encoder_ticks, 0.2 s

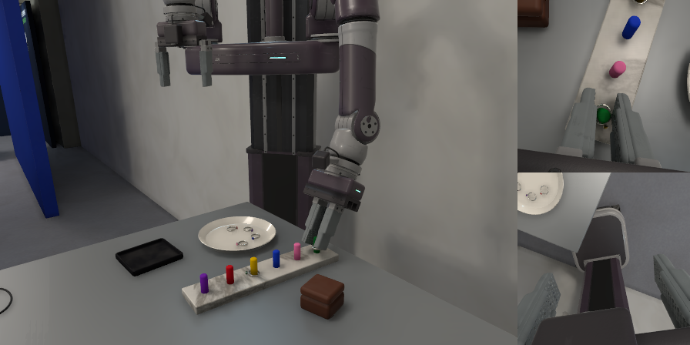R joints -20 5 34 114 0 28 20, 339 -87 314, 0 0 -100, 0 -100 0, 94. L joints 17 55 59 56 115 24 20, 486 237 40, 43 -25 -87, -50 -86 0, 19. Torso joints 928. Camera 1125 357 366, -90 -32 -29, -33 94 -3
1820,2100,2435,3341,2047,2364,2276,94,2247,2679,2714,2680,3355,2320,2270,19,928

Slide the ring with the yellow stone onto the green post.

1820,2100,2435,3341,2047,2364,2276,94,2246,2689,2717,2669,3361,2321,2265,11,928
